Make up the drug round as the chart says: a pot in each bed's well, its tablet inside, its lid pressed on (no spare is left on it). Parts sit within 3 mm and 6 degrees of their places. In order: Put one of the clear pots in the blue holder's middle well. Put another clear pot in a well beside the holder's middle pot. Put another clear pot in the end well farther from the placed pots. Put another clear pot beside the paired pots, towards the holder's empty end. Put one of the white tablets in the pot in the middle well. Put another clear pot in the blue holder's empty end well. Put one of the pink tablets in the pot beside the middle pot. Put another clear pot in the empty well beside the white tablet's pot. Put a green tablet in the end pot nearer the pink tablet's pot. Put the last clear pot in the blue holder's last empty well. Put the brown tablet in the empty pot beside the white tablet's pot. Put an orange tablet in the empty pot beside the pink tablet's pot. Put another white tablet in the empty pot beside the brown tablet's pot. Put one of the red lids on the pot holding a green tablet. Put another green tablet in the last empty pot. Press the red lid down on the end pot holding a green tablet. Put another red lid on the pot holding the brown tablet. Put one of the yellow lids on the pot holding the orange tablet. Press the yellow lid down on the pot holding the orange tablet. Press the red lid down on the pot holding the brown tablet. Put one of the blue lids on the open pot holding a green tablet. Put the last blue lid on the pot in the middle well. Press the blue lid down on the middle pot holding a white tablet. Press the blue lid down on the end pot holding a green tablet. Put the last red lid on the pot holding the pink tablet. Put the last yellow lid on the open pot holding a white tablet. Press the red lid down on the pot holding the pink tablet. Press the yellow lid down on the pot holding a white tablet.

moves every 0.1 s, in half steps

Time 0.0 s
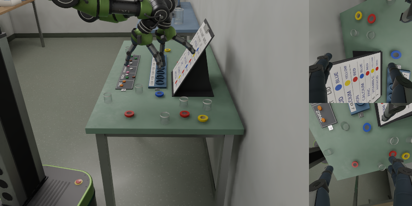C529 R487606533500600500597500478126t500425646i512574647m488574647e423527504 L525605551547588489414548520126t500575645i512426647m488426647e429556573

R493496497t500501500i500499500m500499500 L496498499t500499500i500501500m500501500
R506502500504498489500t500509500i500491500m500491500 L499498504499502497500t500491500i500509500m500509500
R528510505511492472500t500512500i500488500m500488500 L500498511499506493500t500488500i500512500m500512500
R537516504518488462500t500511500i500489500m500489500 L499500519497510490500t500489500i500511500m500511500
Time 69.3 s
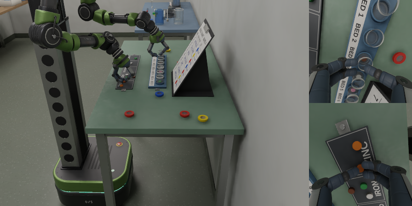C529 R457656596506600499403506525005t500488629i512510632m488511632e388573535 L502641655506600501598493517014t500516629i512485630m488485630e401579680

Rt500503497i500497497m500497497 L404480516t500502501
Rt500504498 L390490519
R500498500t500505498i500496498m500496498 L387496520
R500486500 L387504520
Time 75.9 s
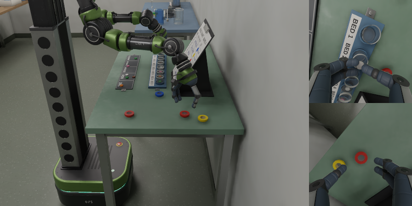C529 R531640511500600500425500567081t500450647i512548648m488548648e438575554 L507642670506600501597493524005t500511629i512489631m488488630e401580677

Rt500475498i500524499m500524499
Ri500514498m500514498
hold
hold
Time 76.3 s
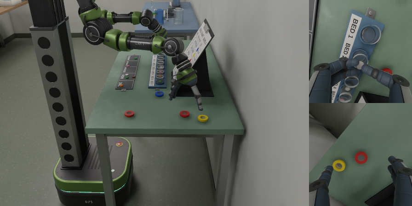C529 R531640511500600500425500567126t500425645i512574647m488574647e438575554 L507642670506600501597493524005t500511629i512489631m488488630e401580677

R497502501t500509500i500491500m500490500 L498504503
R496506500t500512500i500488500m500488500 L497508505
R496514500t500511500i500490500m500489500 L497508505501500503500
R496520500t500511499i500490499m500490499
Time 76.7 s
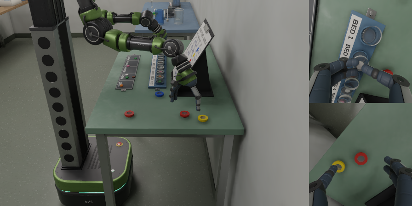C529 R531642511500600500425500567108t500437646i512562647m488562647e438576554 L507644670506600501597494524005t500511629i512489631m488488630e401580677

R498528499t500511500i500490500m500489500 L497500501500500500500
R500532500t500511500i500490500m500489500
R499536502t500512500i500489500m500488500
R499538502t500512500i500489500m500489500
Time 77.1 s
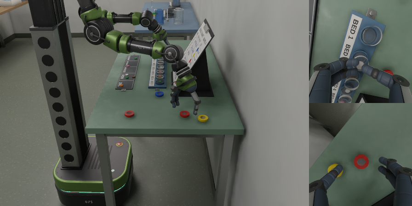C529 R531648511500600500425500567080t500451646i512549647m488548647e439575553 L507644670506600501597494524005t500511629i512489631m488488630e401580677

R497536501t500512500i500489500m500489500
R497530501t500512500i500489500m500488500
R497520501t500511500i500489500m500489500
Rt500505500i500495500m500495500
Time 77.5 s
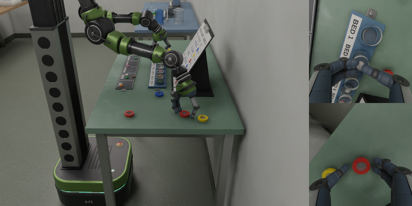C529 R531654511500600500425500567054t500465646i512536647m488535647e440575553 L507644670506600501597494524005t500511629i512489631m488488630e401580677

Rt500504500i500495500m500496500
Ri500498499
Rt500506499i500495499m500495499
Rt500505500i500495500m500495500 L499500502t500497498
Rt500505500i500495500m500495500 Lt500499499i500501499m500501499
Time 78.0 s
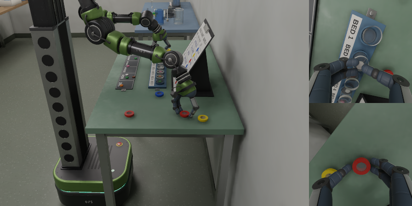C529 R531654511500600500425500567042t500471645i512531646m488529647e440575553 L507644670506600501597494524005t500511629i512489631m488489630e401580677

R497500501t500504500i500495500m500495500 Lt500501500i500499500m500499500
Rt500505500i500495500m500495500 L497500501t500502500i500497500m500497500
Rt500505500i500495500m500495500 L494498501t500504500i500496500m500496500
Rt500501500i500500501m500499500 L473486509500494500500t500506500i500495500m500495500
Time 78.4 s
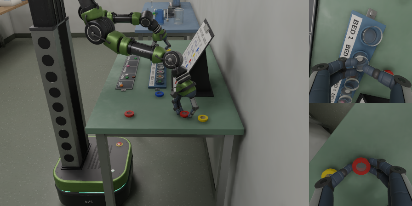C529 R531654511500600500425500567036t500474646i512527647m488526647e440575553 L507644670506600501597494524011t500514629i512486631m488486630e401580677

R497494501t500503499i500498499m500497499 L446472517500490500500
R493468503501498498500t500507498i500495499m500495499 L412472526500484500500t500503501
R486438507501494498500t500509497i500493498m500493498 L391480532500480500500
R468420527501490498500 L379494536500478500500
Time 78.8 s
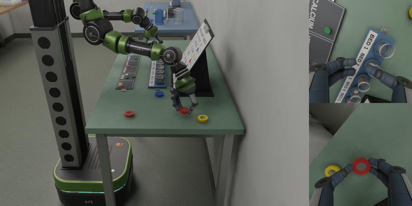C529 R530647511500600500424500565034t500475645i512527647m488526647e438576554 L492640675506600502594494533018t500518629i512483631m488483630e388577678

R451420549500486500500t500509498i500493498m500492498 L376502537500478500500
R443438580500484500500t500508498 L379520536500480500500
R448454599500482500500 L390534534502480501500
R453474613500482500500 L419550526502482501500
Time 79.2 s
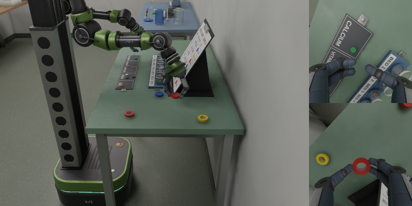C529 R521637525501600500418501557034t500475645i512527646m488526647e425579560 L471643681506600503589494545018t500518630i512483631m488483630e370570679

R457486618500484500500 L449558517500486500500
R461494620502484501500 L476548508500490500500
R465498620502484501500 L489532502
R467500621502484501500 L498514499
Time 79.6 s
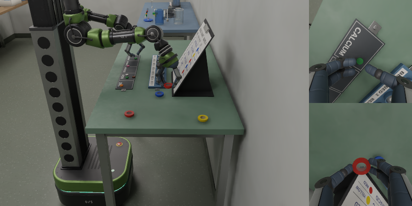C529 R514636547500600500413501549034t500475645i512527646m488526647e414580564 L466651683505600503586494550018t500518630i512483631m488483630e367568679

R468500622500484500500 L498506499
R470500621500484500500
R470500621502484501500
R473502623502482501500
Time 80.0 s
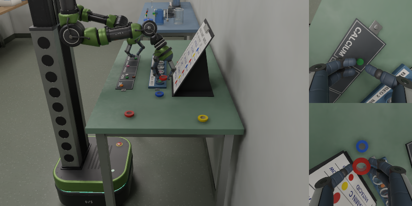C529 R509636569500600499408501540034t500475645i512527646m488526647e407580565 L466652683505600503586494550018t500518630i512483631m488483630e367568680

R473504619502484501500
R478506605503486499500
R483508582503488499500
R489512550
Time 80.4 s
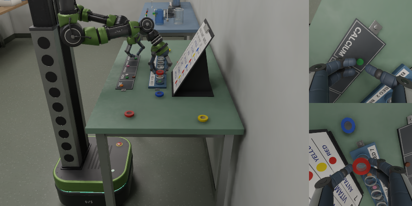C529 R505637586501600500405501532034t500475645i512527646m488526647e406580564 L466652683505600503586494550018t500518630i512483631m488483630e367568680

R496512521
R497510505
R498504499
hold
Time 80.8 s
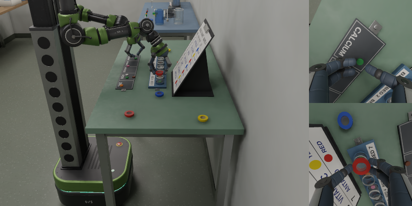C529 R505639588500600500405500531034t500475645i512526646m488526647e407580564 L466652683505600503586494550018t500518630i512483631m488483630e367568680

hold
hold
R501500498 L500512500
R501504498 L500522500
R501508498 L500524500
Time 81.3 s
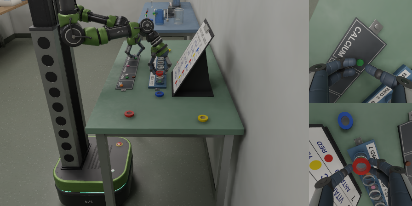C529 R505639588500600500405500531034t500475645i512526646m488526647e407580564 L466654683505600503586494550018t500518630i512483631m488483630e368568679

R500512500499500502500 L500516500
R498514499
R498512499 L498502499
hold
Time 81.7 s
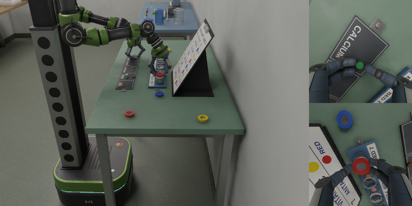C529 R505641588500600500405500531034t500475645i512526646m488526647e407580564 L467656683505600503586494550018t500518630i512483631m488483630e369569679

hold
hold
Rt500506499i500495499m500494499 L497500501t500496500i500504500m500504500
R498502499t500502500i500498500m500498500 L497502501t500495500i500505500m500505500
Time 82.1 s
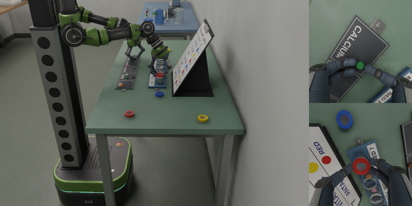C529 R505642587500600500405500531035t500475645i512527646m488526647e408580564 L466656683505600503586494550014t500516630i512484631m488484630e369569679

Rt500499500i500501500m500501500 Lt500495500i500505500
R498498499t500498500i500502500m500502500 Lt500495500i500505500m500505500
R498480499499500497500t500497500i500503500m500504500 Lt500495500i500505500m500505500
R500462500t500496500i500504500m500504500 Lt500499499i500501499m500501500
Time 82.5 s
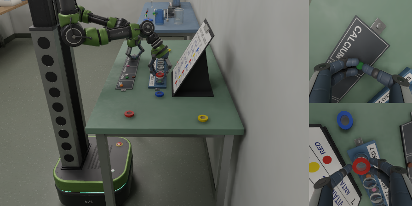C529 R505640587500600500405500531040t500472645i512529647m488529647e407580564 L466656683505600503586494550006t500511630i512489632m488488631e369569679

R512458496499500494500t500496500 Lt500498498i500502498m500501498
R526470493499500494500t500497500i500502500m500502500 Lt500498498m500502498
R536488488497500493500t500498500 Lt500496498i500503498m500503498
R536502488 L500498500
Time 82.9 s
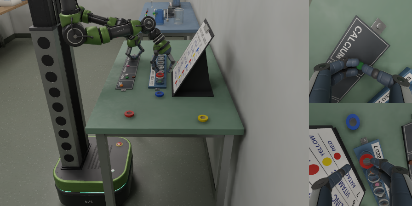C529 R510635586504600499405504531046t500468645i512531647m488531647e409580564 L466656683505600503586494550005t500511629i512489630m488488630e369569679

R524512492498500496500t500499500 L500486500i500503499m500503499
R512518496 L503468499
R501526498 L513444501
R498530499 L529428502500498500500
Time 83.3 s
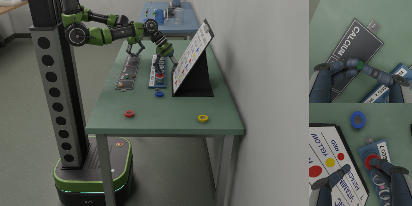C529 R512638585505600498405505531046t500468645i512531646m488531646e411580565 L468649683505600503586494550005t500511629i512489631m488488631e368568679

R496534500 L559430505500496500500
R497538498 L588442507500496500500
R499536497 L613464509499496502500
R500532496i500503503m500504502 L625482509499496502500
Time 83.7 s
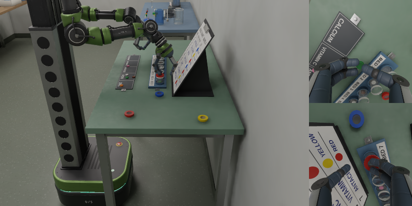C529 R512639586504600499405504531044t500468645i512529644m488529644e412580565 L482640684505600503585494552005t500511629i512489631m488488631e378573677

R502518497m500505503 L629496510499494502500
R502502497i500504504 L625500509
R499490497i500504504m500505504 L607504507502496501500
R498480499 L581508507
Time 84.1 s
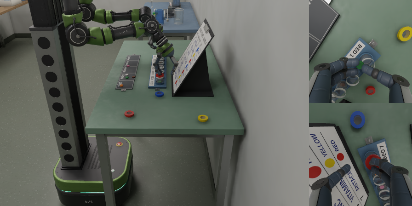C529 R513638585503600498405504531048t500468645i512533648m488533647e412581565 L504641686504600503583495555005t500511629i512489631m488488631e398579675

R496480500m500503502 L544512505501498498500
Ri500499499m500499499 L516512501
Ri500498498m500497498 L500508500
hold
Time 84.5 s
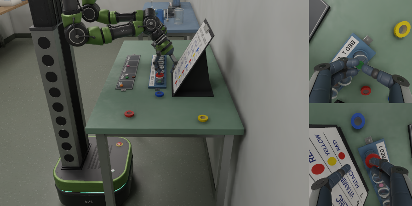C529 R512636585505600498405505531047t500468645i512532647m488532647e411581565 L508643687505600503583494555005t500511629i512489631m488488631e404580675

hold
hold
hold
R489486524501494498500t500496500i500504500m500504500
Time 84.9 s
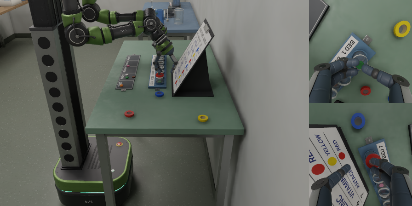C529 R512636585505600498405505531047t500468645i512532647m488531647e411581565 L508643687505600503583494555005t500511629i512489631m488488631e405580675

R477472550501488498500t500487500i500512500m500513500
R463472579500484500500t500479500i500520500m500520500
R458480599500480500500t500478500i500522500m500523500
R453490610502478501500
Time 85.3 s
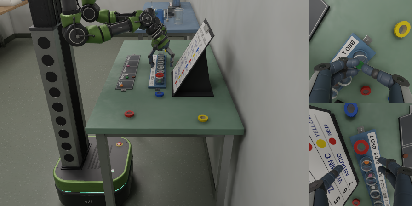C529 R506632600506600498402506521090t500446646i512553647m488553647e409581565 L508643687505600503583494555005t500511629i512489631m488488631e404580675

R454496615502476501500
R452500614502478501500t500497500
R452502614502478501500
R451508613502478501500i500501500
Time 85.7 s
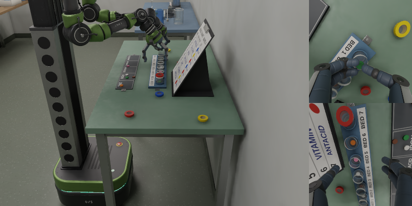C529 R498632620505600499400505507100t500441646i512557647m488558647e411580566 L508643687505600503583494555005t500511629i512489631m488488631e405580675

R454514608502478501500
R461524589502480501500
R472534565502484501500
R484532535
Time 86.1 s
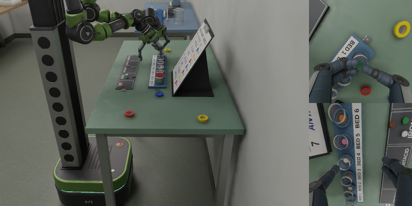C529 R492637636505600500400505496100t500441646i512558647m488558647e414580570 L508643687505600503583494555005t500511629i512489631m488488631e404580675

R493524515
R497512501501498498500
hold
hold
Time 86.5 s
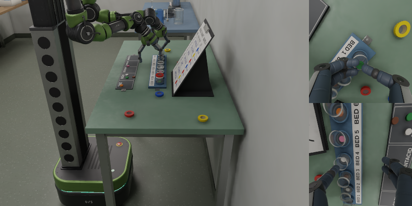C529 R492639636506600500400506494100t500441646i512558647m488558647e415580570 L508643687505600503583494555005t500511629i512489631m488488631e404580675

hold
hold
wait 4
R498514496
R498530496
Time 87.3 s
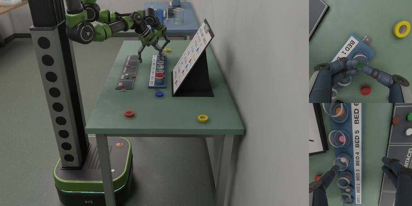C529 R492640636506600500400506494100t500441646i512558647m488558647e414580570 L508643687505600503583494555005t500511629i512489631m488488631e404580675

R499540497
R501540498
R501534498
R501528498
